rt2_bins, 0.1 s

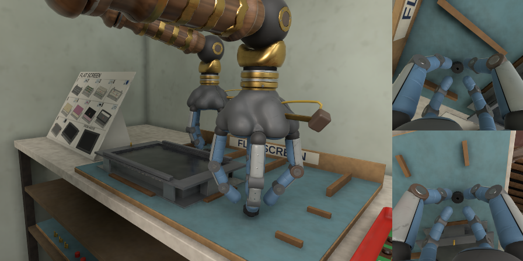R 520 -233 833, 0 0 -100, -63 77 0, 37, tips 0 -29 179, 29 0 179, 0 28 178, -29 0 179. L 736 99 832, 0 0 -100, -9 -100 0, 38, tips 0 29 179, 29 0 179, 0 -29 179, -29 0 179. Camera 145 -500 1026, 66 73 -18, 75 -67 2

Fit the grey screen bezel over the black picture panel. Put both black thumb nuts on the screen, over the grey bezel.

0 128 128 125 128 128 130 206 128 128 128 128 128 128 128 128 128 128 128 128 128 128 126 127 129 128 206 128 128 128 128 128 128 128 128 128 128 128 128
